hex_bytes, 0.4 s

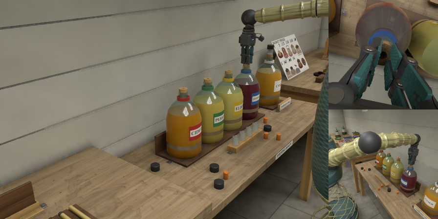R 448 425 1821, 0 100 1, -67 1 -74, 16. Base. Camera 770, -1 36 93, 100 3 0

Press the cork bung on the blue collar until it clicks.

8A98055E1800800800DBB800800803
